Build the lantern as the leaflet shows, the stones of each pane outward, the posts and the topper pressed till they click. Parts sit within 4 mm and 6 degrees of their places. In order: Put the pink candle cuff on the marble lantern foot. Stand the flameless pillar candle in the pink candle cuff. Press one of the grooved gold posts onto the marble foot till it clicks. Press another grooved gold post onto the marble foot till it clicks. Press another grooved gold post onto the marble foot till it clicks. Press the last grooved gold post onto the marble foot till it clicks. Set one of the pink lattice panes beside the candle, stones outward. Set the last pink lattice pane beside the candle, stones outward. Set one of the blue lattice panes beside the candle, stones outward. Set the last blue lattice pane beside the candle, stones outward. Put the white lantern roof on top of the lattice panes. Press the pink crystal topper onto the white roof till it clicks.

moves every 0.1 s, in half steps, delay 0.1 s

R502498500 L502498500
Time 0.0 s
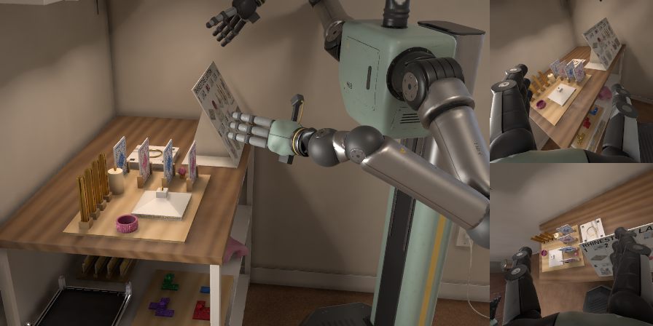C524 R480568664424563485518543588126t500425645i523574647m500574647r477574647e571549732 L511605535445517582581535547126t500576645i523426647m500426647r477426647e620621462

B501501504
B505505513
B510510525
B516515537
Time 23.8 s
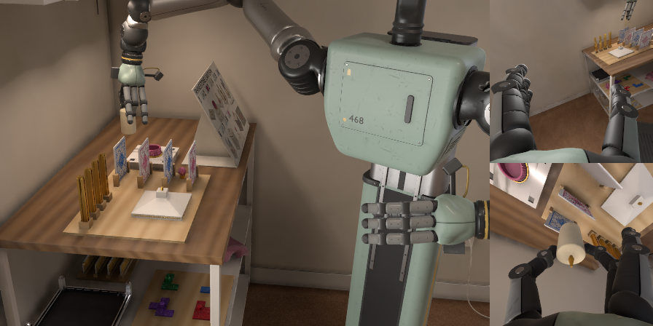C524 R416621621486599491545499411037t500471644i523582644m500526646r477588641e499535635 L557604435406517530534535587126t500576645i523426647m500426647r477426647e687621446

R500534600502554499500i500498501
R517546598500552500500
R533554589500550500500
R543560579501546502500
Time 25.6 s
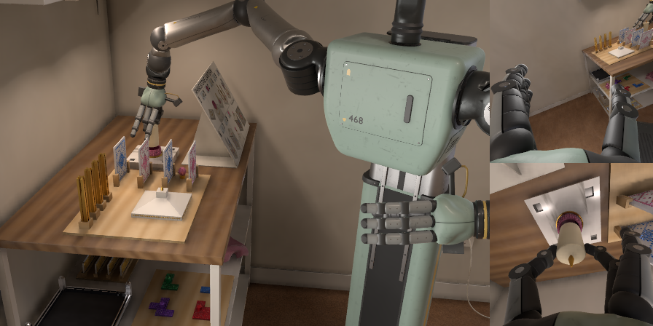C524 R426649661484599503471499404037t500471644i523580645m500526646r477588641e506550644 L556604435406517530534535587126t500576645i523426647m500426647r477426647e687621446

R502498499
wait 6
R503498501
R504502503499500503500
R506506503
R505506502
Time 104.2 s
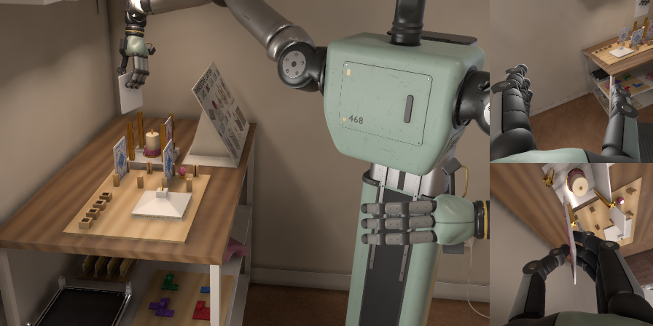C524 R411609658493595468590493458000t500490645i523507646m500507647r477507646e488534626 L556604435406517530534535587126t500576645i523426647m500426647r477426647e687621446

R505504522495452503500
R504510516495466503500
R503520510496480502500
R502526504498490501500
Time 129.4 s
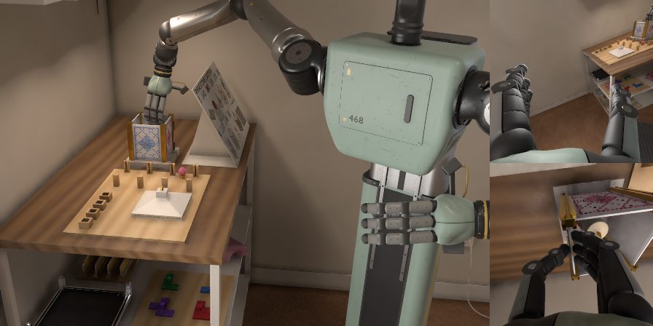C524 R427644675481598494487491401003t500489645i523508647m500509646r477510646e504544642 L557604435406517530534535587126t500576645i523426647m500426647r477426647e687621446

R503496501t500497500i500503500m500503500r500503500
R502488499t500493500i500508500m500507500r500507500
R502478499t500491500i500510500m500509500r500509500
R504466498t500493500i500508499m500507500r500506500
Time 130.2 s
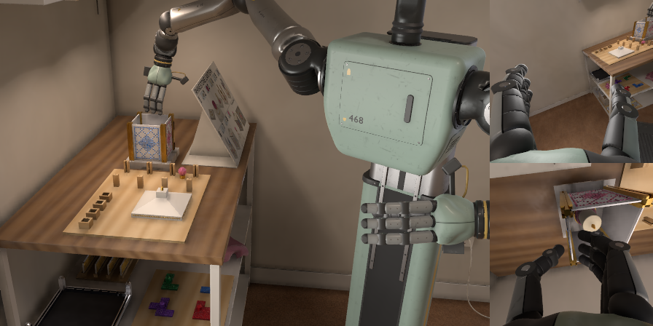C524 R428635675481598493487490401022t500479645i523519646m500519646r477519646e505540640 L557604435406517530534535587126t500576645i523426647m500426647r477426647e687621446

hold
hold
Rr500501500
Rt500492503i500512504m500508503r500512503
Rt500474505i500541504m500526505r500539504
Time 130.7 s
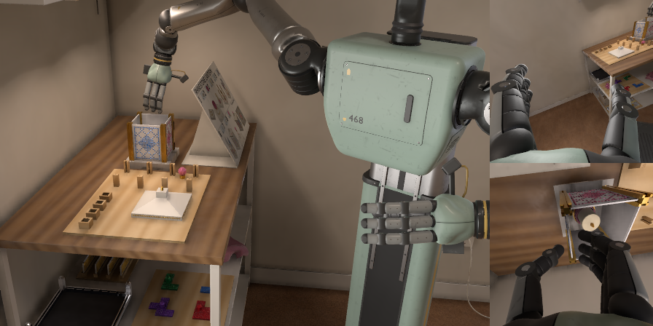C524 R427634675481598493487490401023t500479645i523520647m500519647r477519647e505539640 L556604435406517530534535587126t500576645i523426647m500426647r477426647e687621446

Rt500460503i500566492m500543502r500563494
Rt500456498i500566480m500545497r500566481
Rt500468496r500546479
Rt500479495m500515496
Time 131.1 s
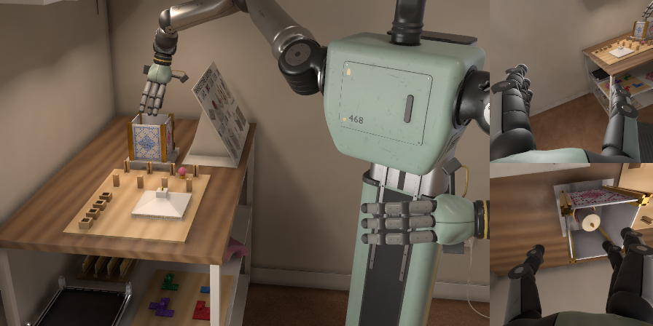C524 R427634675481598493487490401108t500439649i523589639m500565649r477587640e505539640 L556604435406517530534535587126t500576645i523426647m500426647r477426647e687621446

Ri500509493
Rr500504497
R502496499t500499499i500502498m500499500
R503484496t500504499m500495500
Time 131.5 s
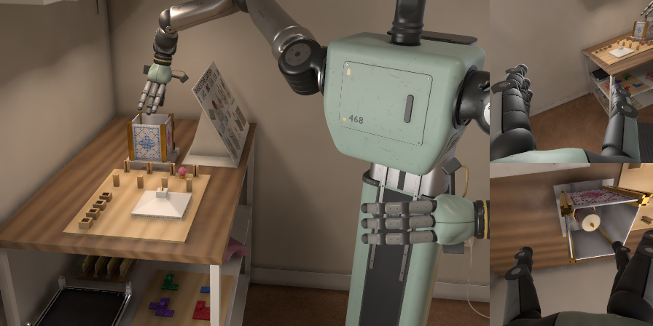C524 R427634675481598493487490401126t500425646i523603629m500573647r477602629e505539640 L556604435406517530534535587126t500576645i523426647m500426647r477426647e687621446

R502472492t500507500m500492500
R502468471501500502500t500509499m500491499
R501472447502500504500t500510499m500490499
R501480424502500504500t500509500m500490500
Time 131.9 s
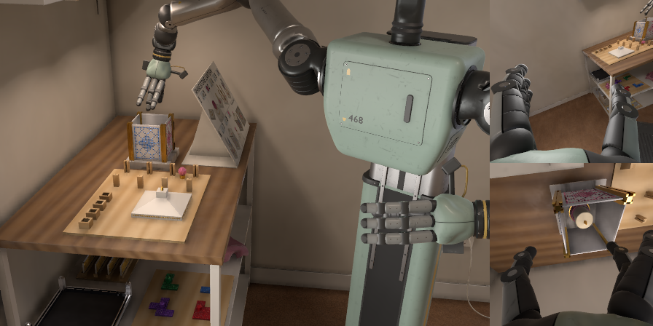C524 R427629670480598494487491401111t500434645i523602629m500563647r477603629e507536639 L556604435406517530534535587126t500576645i523426647m500426647r477426647e687621446

R501484406502500504500t500507500m500490500
R501490399503498505500t500506500m500489500
R507494396t500506500m500489500
R513500395502500504500t500507500m500489500e520488498
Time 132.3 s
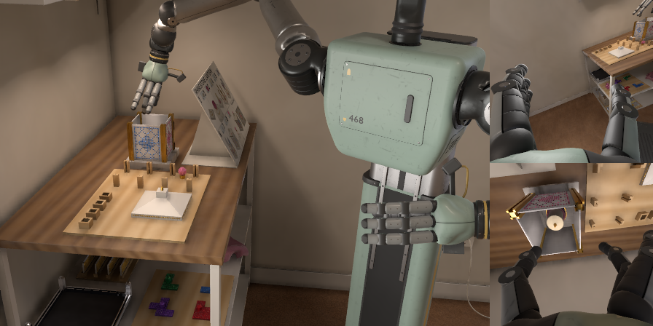C524 R427626650477597496488493401090t500443645i523602629m500550647r477603629e514531639 L557604435406517530534535587126t500576645i523426647m500426647r477426647e687621446

R517506397502500504500t500508499m500489500e516492500
R522514399500500504500t500509500m500488500e511500503
R526520401500500504500t500509500m500488500
R527524403500498504500t500509500m500495500
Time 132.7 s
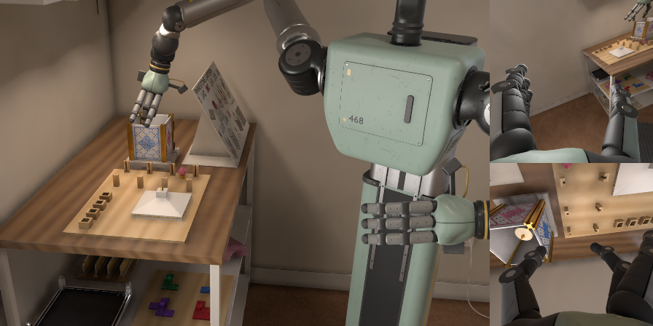C524 R430629627474597497487494401068t500451645i523602629m500537647r477603629e517530640 L557604435406517530534535587126t500576645i523426647m500426647r477426647e687621446

R528526402500498504500t500509500m500495500
R531528403502500504500t500509500m500496500
R530530406t500509500
R531536407502500504500m500499500
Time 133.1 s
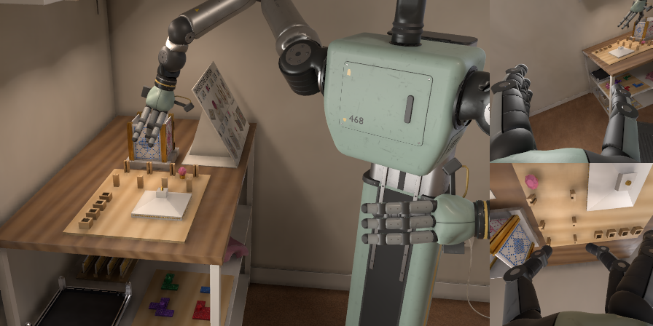C524 R436635605471596499488495401052t500461645i523602629m500530647r477603629e515532640 L557604435406517530534535587126t500576645i523426647m500426647r477426647e687621446

R534540408502498504500t500509498i500498502m500485496r500498501
R536542412500498504500t500501500i500501500m500499500r500499500
R534544417500500504500t500503500r500501499
R530546431502500504500
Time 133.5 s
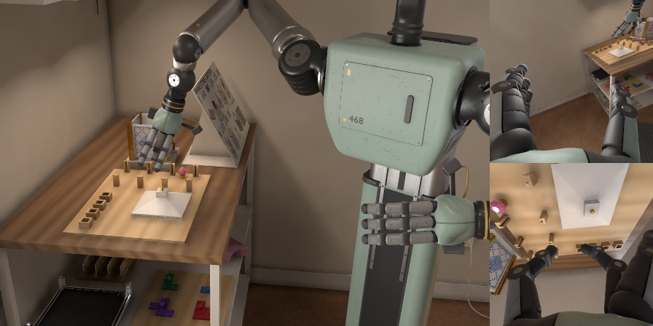C524 R442644585468595500489496401039t500467645i523603629m500524646r477601630e503536637 L557605435406517530534535587126t500576645i523426647m500426647r477426647e687621446

R525546445502498504500
R514538467
R508530489t500501500m500501500
R503516501
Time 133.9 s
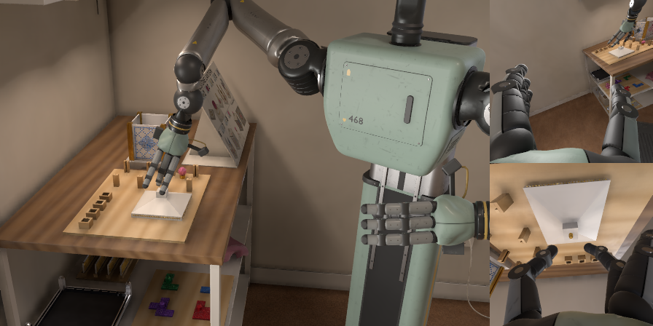C524 R446654575466594501489497401042t500469645i523602630m500528647r477603629e490544633 L556605435406517530534535587126t500576645i523426647m500426647r477426647e687621446

R503506501
hold
hold
hold
hold
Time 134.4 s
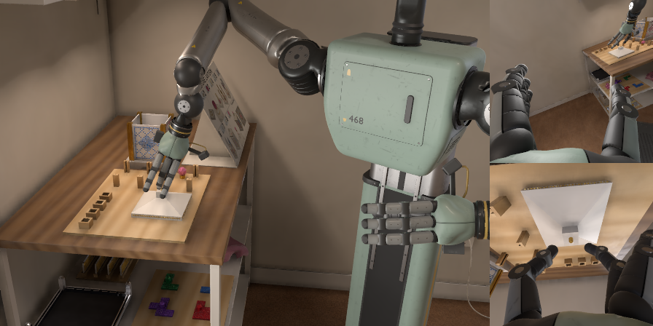C524 R446656575466594501490497401042t500469645i523602630m500529647r477603629e489545632 L557605435406517530534535587126t500576645i523426647m500426647r477426647e687621446

R501514502
R500528500501502502500t500502500i500501499m500498500
R500534500t500505500m500495500
R500532500t500508500m500491500
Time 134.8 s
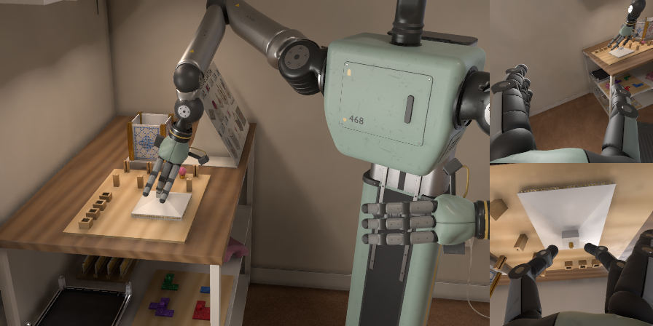C524 R446660575466594501489497401040t500470645i523601631m500528647r477603629e487547632 L557604435406517530534535587126t500576645i523426647m500426647r477426647e687621446

R501518502t500510500m500495500
Rt500505500m500495500
Rt500505500m500496500
R503498501t500507498i500501499m500487496r500498502
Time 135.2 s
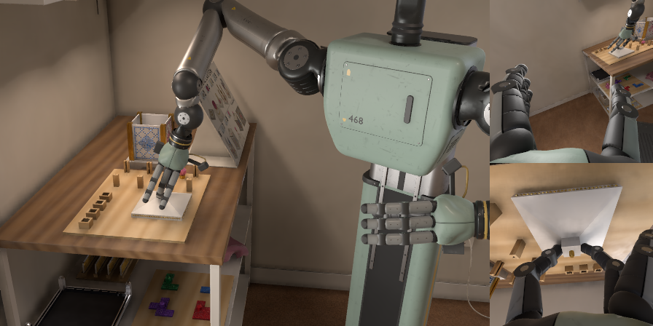C524 R446663575466594502489498401026t500477645i523601631m500521647r477603629e485549631 L557604435406517530534535587126t500576645i523426647m500426647r477426647e687621446

Rt500518493i500498502m500472487r500494505
Rt500525488i500495504m500463479r500494505
Rt500522490i500493506m500468483r500494505
Ri500493505m500468485r500494505
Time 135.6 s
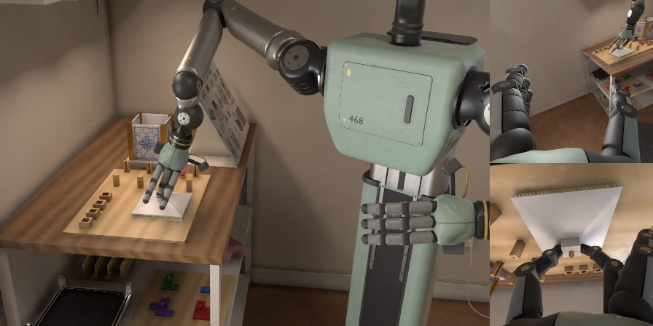C524 R446663575466594502489498401022t500479644i523598633m500519646r477598633e485549631 L556605435406517530534535587126t500576645i523426647m500426647r477426647e687621446

R503494501t500520491i500493505m500469485r500494505
R501480502t500520492i500494504r500493505
R500462504498502501500i500494504m500470486
R497440515499508498500
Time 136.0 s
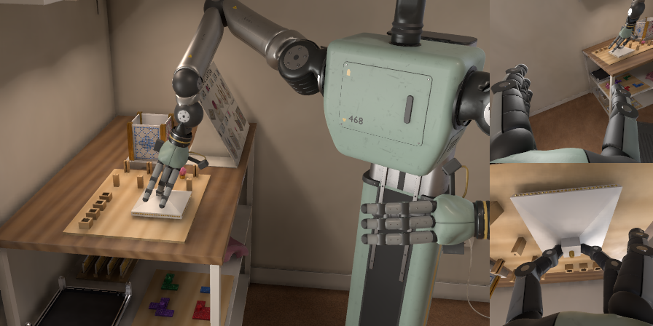C524 R446661575466594501489497401022t500480644i523589640m500519646r477590639e485548631 L556604435406517530534535587126t500576645i523426647m500426647r477426647e687621446

R490420531499516498500i500497502r500498501
R480416555500528500500t500519492i500498501r500497501e554458518
R473424572500538500500e553462517
R467428582499544498500m500471486r500496502e546466509
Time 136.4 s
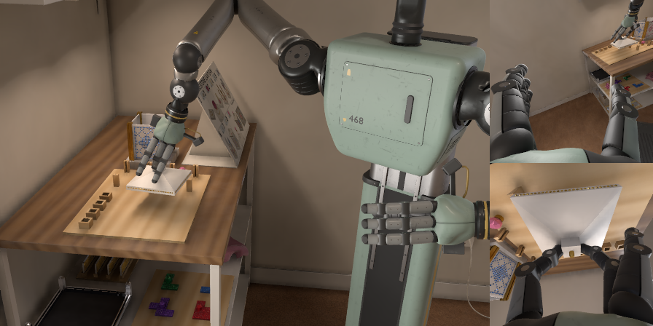C524 R443645584467594506473497404022t500480644i523585642m500519646r477586641e495540634 L557604435406517530534535587126t500576645i523426647m500426647r477426647e687621446

R468432584501544497500i500498501r500494503e540470506
R468434586500546500500
R468438586500548500500i500498501r500495502
R468440591500550500500
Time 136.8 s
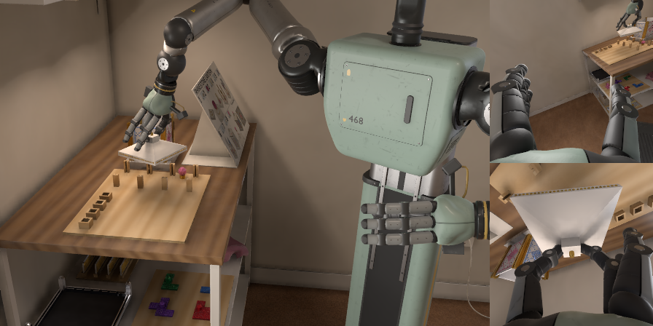C524 R436632600471595515446496416022t500480644i523584643m500519646r477581644e505533636 L556605435406517530534535587126t500576645i523426647m500426647r477426647e687621446

R471448593500552500500
R472454598500554500500
R475462600502556499500i500498501m500470486r500499501e488478479
R479472607503558501500e483474473
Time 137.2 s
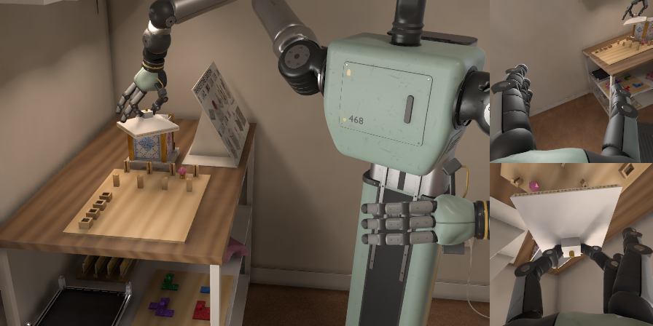C524 R429620623481595525414496448022t500480644i523583643m500519646r477578645e507529635 L557604435406517530534535587126t500576645i523426647m500426647r477426647e687621446

R484484607501556502500e480488481
R488494611501556502500
R494502609502552499500e467508486
R498510592503544501500e464504481
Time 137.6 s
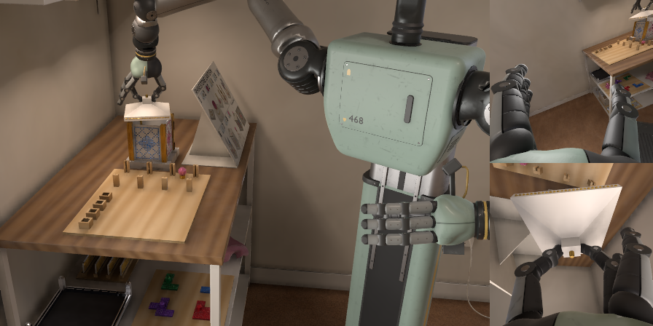C524 R426617647493595531401496489022t500480644i523581644m500519646r477578645e502527631 L557605435406517530534535587126t500576645i523426647m500426647r477426647e687621446

R497516570503534501500e470510487
R499524539503520501500
R502526517
R505516504501502502500
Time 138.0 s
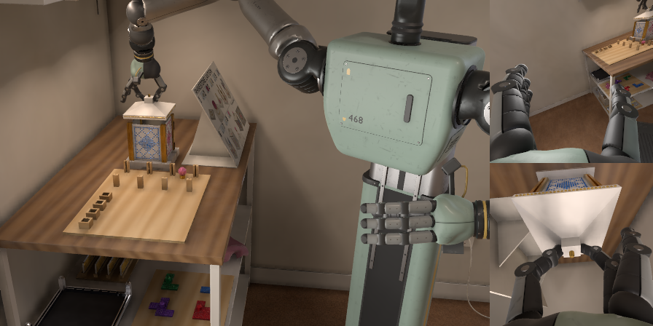C524 R425622660500594533401496510022t500480644i523581644m500519646r477578646e495529628 L556604435406517530534535587126t500576645i523426647m500426647r477426647e687621446

hold
hold
hold
hold
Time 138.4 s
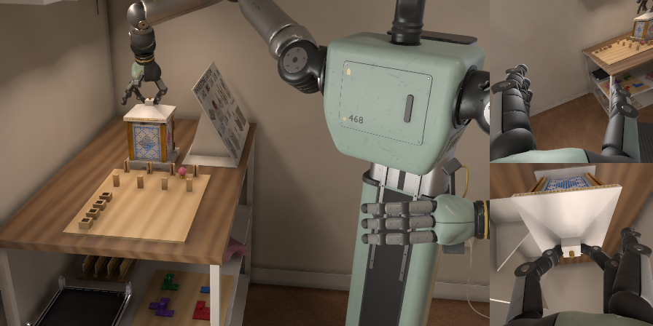C524 R426624661500594533401496511022t500480644i523581644m500519646r477578646e495531629 L557604435406517530534535587126t500576645i523426647m500426647r477426647e687621446

hold
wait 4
R504500500
R504506500501500502500
R504506500
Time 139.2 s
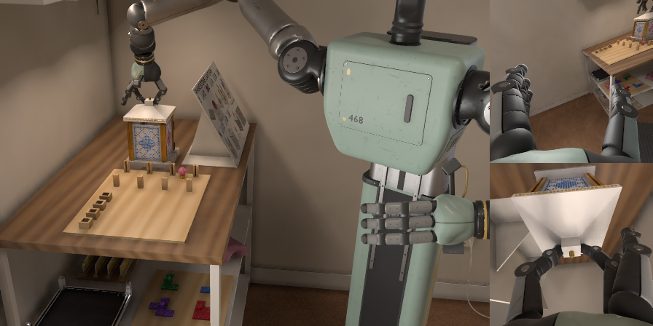C524 R426624660500594533401496511022t500480644i523581644m500519646r477578646e495531629 L556604435406517530534535587126t500576645i523426647m500426647r477426647e687621446

R504504500
R503502501
R503504501
R503504501
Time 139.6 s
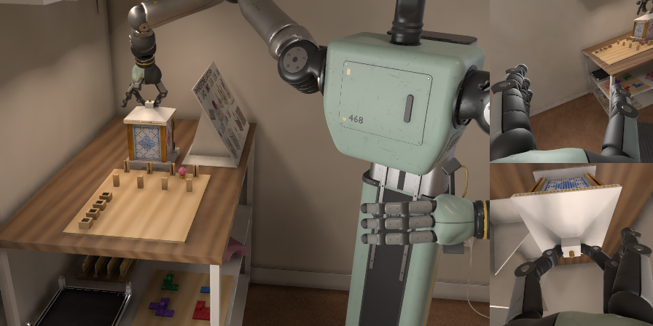C524 R426626660499594534401495511022t500480644i523581644m500519646r477578646e495532629 L556604435406517530534535587126t500576645i523426647m500426647r477426647e687621446

R504506500
R504506500
R503506501
R503502501
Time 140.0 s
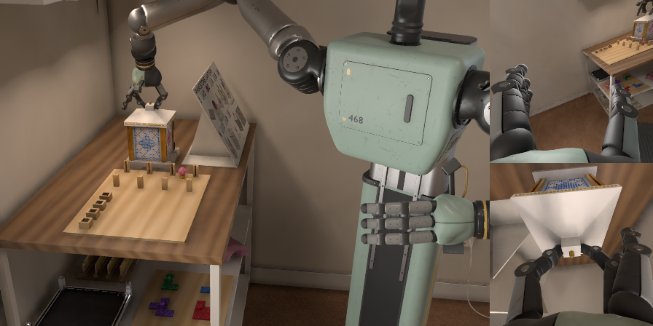C524 R426628660499594533401495511022t500480644i523581644m500519646r477578646e495532630 L556604435406517530534535587126t500576645i523426647m500426647r477426647e687621446

R503502501
hold
R503498501
hold
R503498501
hold
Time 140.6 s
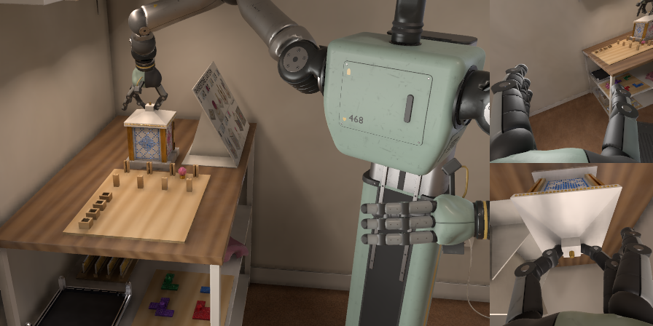C524 R426628661499594534401495511022t500479644i523581644m500519646r477578646e494533630 L556604435406517530534535587126t500576645i523426647m500426647r477426647e687621446

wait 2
Rt500515494m500476489
R503502501t500506498m500490497
Rt500499500m500500501
Rm500501500
Rt500499500
Rt500499500m500500499
Rt500497500m500502500
Rt500493500i500506497m500506500r500507496
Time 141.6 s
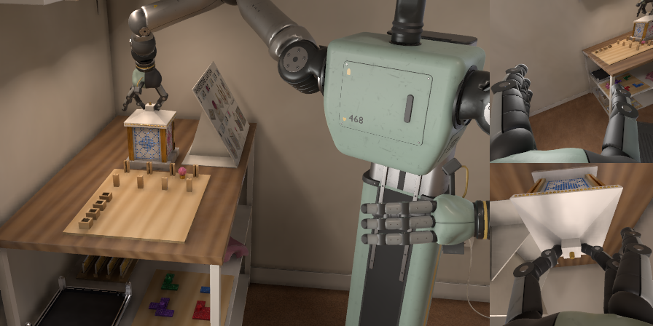C524 R426629661499594534401495511026t500477644i523581644m500521646r477578646e494533630 L556604435406517530534535587126t500576645i523426647m500426647r477426647e687621446

Rt500493500i500512492m500507500r500514492
Rt500495500i500512492m500505500r500517490
R503494501i500511492m500502500r500513491
R503480501i500511492r500511492
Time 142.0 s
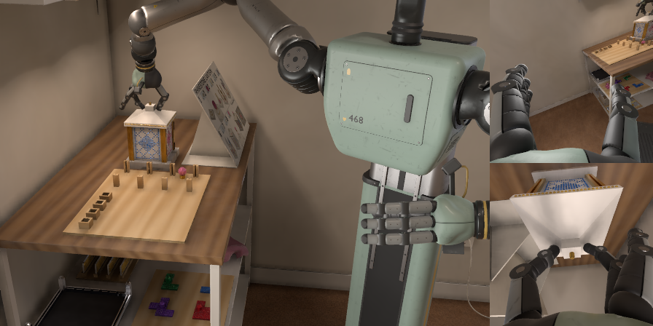C524 R426629661499594534401495511039t500471645i523590638m500528647r477590639e494533630 L556604435406517530534535587126t500576645i523426647m500426647r477426647e687621446

R504466498500498500500i500508493r500508494
R509458488500492500500i500505496r500506495
R518460474499486498500
R533478452497472499500i500503497
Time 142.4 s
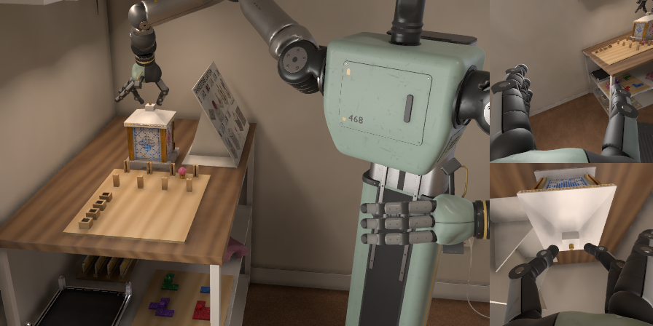C524 R426623659498594534400495508040t500470645i523600631m500528647r477602630e496530629 L556604435406517530534535587126t500576645i523426647m500426647r477426647e687621446

R544496430496456500500i500502498r500503497
R555504417497446499500
R559508408497440499500i500503498
R560518410497438499500
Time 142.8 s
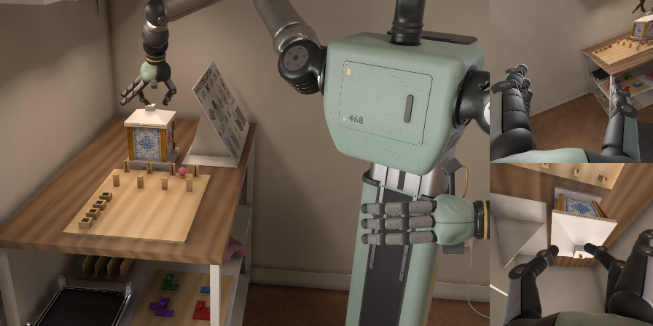C524 R434621645489595530402496478040t500470645i523601631m500528647r477600632e509524632 L556604435406517530534535587126t500576645i523426647m500426647r477426647e687621446

R561532421499438498500i500501499e558518534
R560554439499434498500e555536543
R557574462497436499500
R551590477498444501500
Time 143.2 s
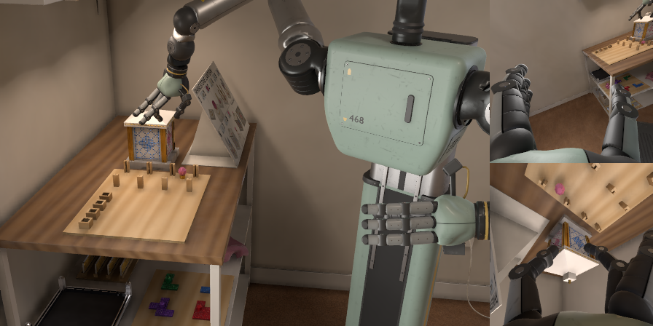C524 R446629628477595522424497435040t500470645i523603629m500528647r477600631e522526639 L557605435406517530534535587126t500576645i523426647m500426647r477426647e687621446

R541598484500456500500
R526600490500472500500e480538518
R511592496500488500500e463536511
R504570500500496500500
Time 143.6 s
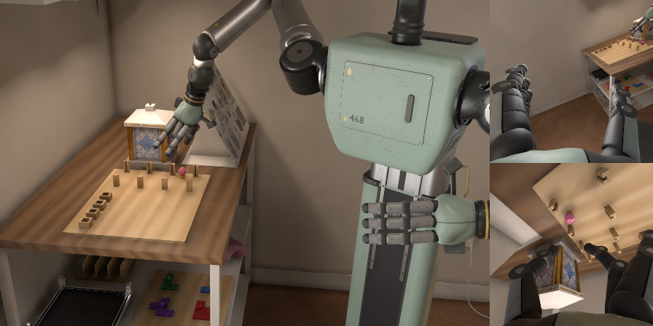C524 R455650624471595514450497414040t500470645i523602629m500528647r477600631e524534644 L557604435406517530534535587126t500576645i523426647m500426647r477426647e687621446

R501542502
R501520502
R504508500
R503500501
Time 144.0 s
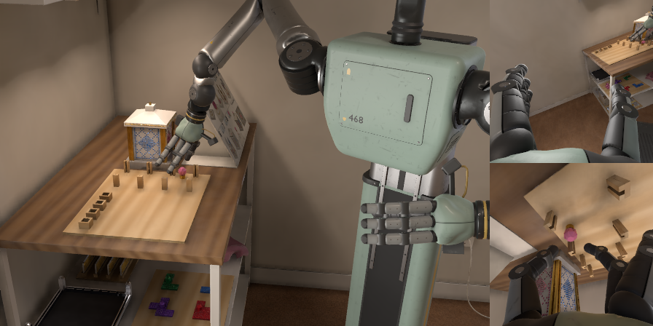C524 R455661624471595513451497413040t500470645i523602629m500528647r477600631e519540645 L556604435406517530534535587126t500576645i523426647m500426647r477426647e687621446

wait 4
R500498500
hold
hold
hold
R499514503
